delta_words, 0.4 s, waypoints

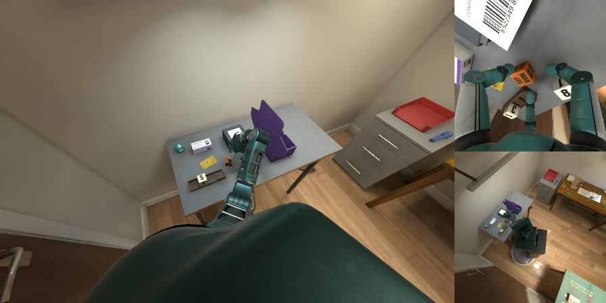R 38 657 445, -21 98 0, 47 10 -88, 62, tips 0 -40 152, 34 19 153, -34 20 152. Base. Head -44 54. Camera 1518, 0 81 59, 100 0 0

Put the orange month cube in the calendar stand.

R left 1 down 22 tipaway 0 close 1t500500500i500499500m500500500 B500500500
